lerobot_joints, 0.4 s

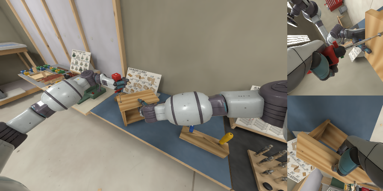R joints 114 16 -115 108 21 -47 -91, 718 227 968, 75 67 1, 1 0 -100, 11, tips 18 41 152, 26 72 154, 6 73 154. L joints 52 61 -21 96 -29 66 21, 707 300 1140, 71 -70 -7, 69 71 -11, 0, tips 12 -56 140, 27 -38 131, 8 -44 97. Torso joints 473. Base. Head 18 37. Camera 202 26 1449, 76 25 -60, 31 -95 0
{"right_j1.pos": 113.8, "right_j2.pos": 15.5, "right_j3.pos": -114.8, "right_j4.pos": 108.0, "right_j5.pos": 20.6, "right_j6.pos": -46.9, "right_j7.pos": -91.4, "right_grip.pos": 10, "right_thumb_x.pos": 18.5, "right_thumb_y.pos": 40.8, "right_thumb_z.pos": 152.2, "right_index_x.pos": 25.6, "right_index_y.pos": 72.2, "right_index_z.pos": 153.7, "right_middle_x.pos": 5.9, "right_middle_y.pos": 72.8, "right_middle_z.pos": 153.8, "left_j1.pos": 52.1, "left_j2.pos": 61.5, "left_j3.pos": -20.7, "left_j4.pos": 96.4, "left_j5.pos": -29.0, "left_j6.pos": 65.9, "left_j7.pos": 20.6, "left_grip.pos": 0, "left_thumb_x.pos": 12.5, "left_thumb_y.pos": -56.2, "left_thumb_z.pos": 140.4, "left_index_x.pos": 27.4, "left_index_y.pos": -38.1, "left_index_z.pos": 130.9, "left_middle_x.pos": 7.7, "left_middle_y.pos": -43.7, "left_middle_z.pos": 97.1, "t1.pos": 473.0, "forward.pos": 0.0, "left.pos": 0.0, "turn_left.pos": 0.0, "pan.pos": 18.2, "tilt.pos": 36.9}

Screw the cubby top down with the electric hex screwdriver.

{"right_j1.pos": 113.9, "right_j2.pos": 15.3, "right_j3.pos": -114.9, "right_j4.pos": 107.8, "right_j5.pos": 20.5, "right_j6.pos": -47.0, "right_j7.pos": -91.6, "right_grip.pos": 0, "right_thumb_x.pos": 17.3, "right_thumb_y.pos": 76.7, "right_thumb_z.pos": 136.2, "right_index_x.pos": 29.2, "right_index_y.pos": 45.0, "right_index_z.pos": 141.5, "right_middle_x.pos": 6.6, "right_middle_y.pos": 60.6, "right_middle_z.pos": 147.9, "left_j1.pos": 51.7, "left_j2.pos": 60.5, "left_j3.pos": -20.6, "left_j4.pos": 95.2, "left_j5.pos": -28.2, "left_j6.pos": 67.7, "left_j7.pos": 19.4, "left_grip.pos": 0, "left_thumb_x.pos": 17.4, "left_thumb_y.pos": -74.9, "left_thumb_z.pos": 132.8, "left_index_x.pos": 26.8, "left_index_y.pos": -34.6, "left_index_z.pos": 127.8, "left_middle_x.pos": 8.5, "left_middle_y.pos": -38.5, "left_middle_z.pos": 92.6, "t1.pos": 472.6, "forward.pos": 0.2, "left.pos": 0.1, "turn_left.pos": 0.0, "pan.pos": 18.2, "tilt.pos": 37.0}
